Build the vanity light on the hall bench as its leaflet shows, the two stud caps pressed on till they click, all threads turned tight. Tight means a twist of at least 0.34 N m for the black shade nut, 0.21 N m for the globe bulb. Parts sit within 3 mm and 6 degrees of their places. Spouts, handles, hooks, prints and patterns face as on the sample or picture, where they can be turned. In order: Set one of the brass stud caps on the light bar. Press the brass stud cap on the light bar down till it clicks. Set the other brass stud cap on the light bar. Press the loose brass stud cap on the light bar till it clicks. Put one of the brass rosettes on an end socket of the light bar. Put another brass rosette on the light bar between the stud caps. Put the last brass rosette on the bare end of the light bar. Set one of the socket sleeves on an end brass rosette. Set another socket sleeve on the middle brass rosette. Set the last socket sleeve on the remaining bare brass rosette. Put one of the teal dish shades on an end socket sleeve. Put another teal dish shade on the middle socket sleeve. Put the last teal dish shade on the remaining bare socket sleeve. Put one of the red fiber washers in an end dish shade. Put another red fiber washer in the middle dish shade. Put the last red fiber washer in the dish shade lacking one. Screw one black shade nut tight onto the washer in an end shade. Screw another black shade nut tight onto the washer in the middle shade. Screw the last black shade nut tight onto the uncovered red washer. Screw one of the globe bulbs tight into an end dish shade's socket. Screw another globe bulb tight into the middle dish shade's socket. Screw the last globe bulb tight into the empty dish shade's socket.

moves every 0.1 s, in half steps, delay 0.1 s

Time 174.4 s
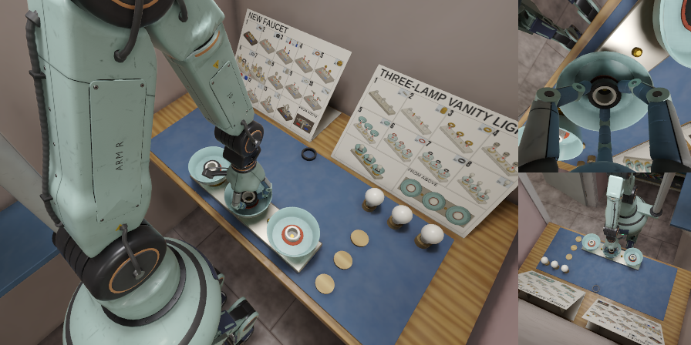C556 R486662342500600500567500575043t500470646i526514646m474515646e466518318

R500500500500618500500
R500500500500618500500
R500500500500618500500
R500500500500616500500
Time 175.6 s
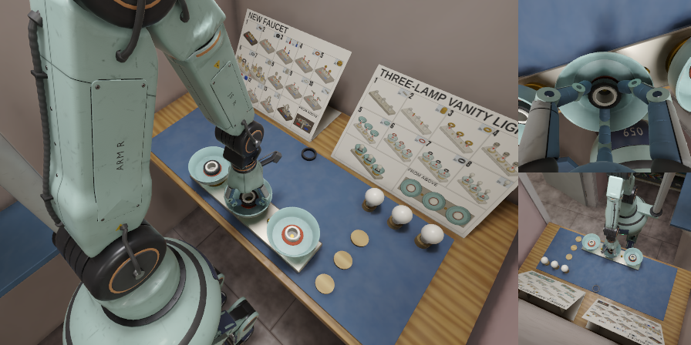C556 R486662342500600500479500402043t500470646i525515646m474515646e467518318

R500500500500568500500
R500500500498526500500
hold
R500500500500500500500
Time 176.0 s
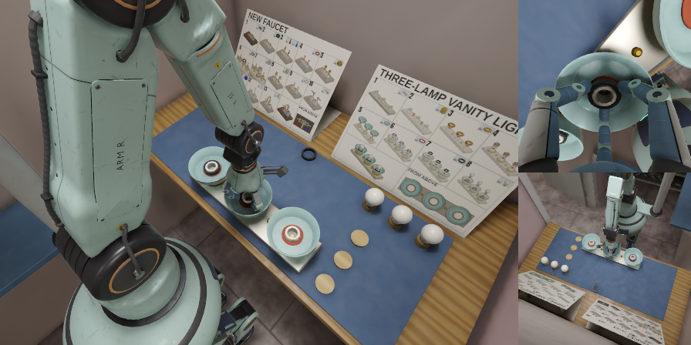C556 R486662342500600500451500413043t500470646i525515646m474514646e467518318

hold
hold
R500500500500496500500t500508497i490495496m511493496
R500498500500486500500t500503499i497498499m504498499
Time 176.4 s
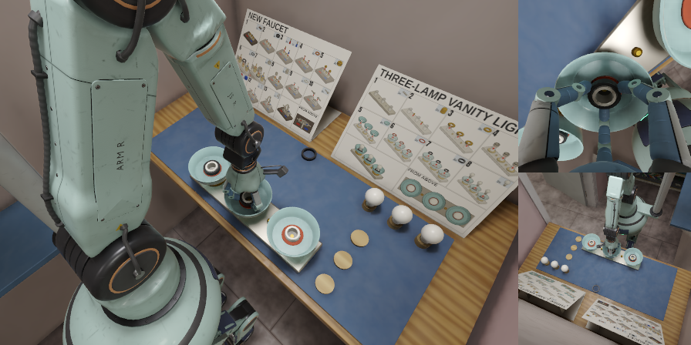C556 R486662342500600500451500413044t500470646i525515646m474514646e467518318

R500498500500448500500t500499500i501500500m499501500
R500500500500406500500t500497500i503501500m498502500
R500500500500386500500t500496500i504502500m497502500
R500500500500382500500
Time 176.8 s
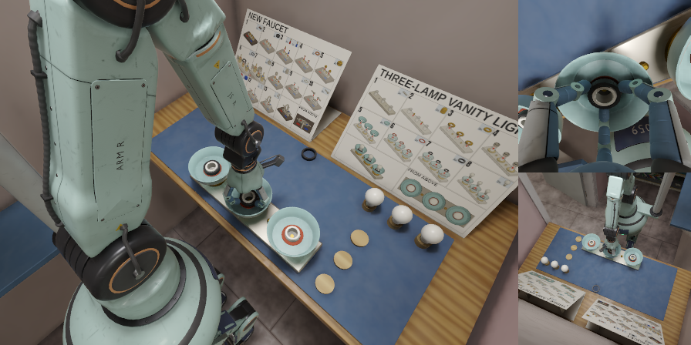C556 R486662341500600500508500400050t500467646i528517646m471516646e466518318

R500500500500380500500
R500500500500382502500t500499500m499501500
R500500500500382502500i501500500m499501500
R500500500502384500500t500499500i502500500m499501500
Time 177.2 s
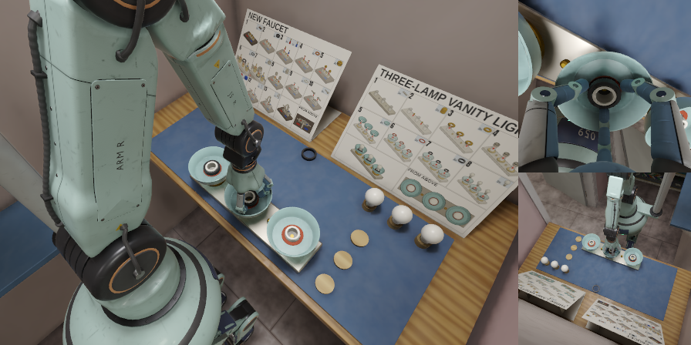C556 R486662341500600500582500443054t500465646i530518646m469517646e467518318

R500500500502380500500
R500500500500380500500
R500500500500382500500
R500500500500384502500
